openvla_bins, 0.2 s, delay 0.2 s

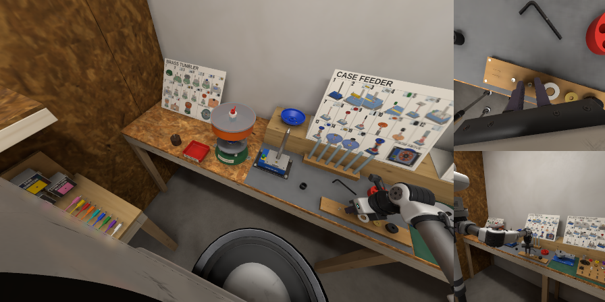R 481 227 631, -1 47 88, 100 -5 4, 21. Base. Camera 669, 0 -64 -77

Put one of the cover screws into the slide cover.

128 128 128 128 128 128 50 128 128 128
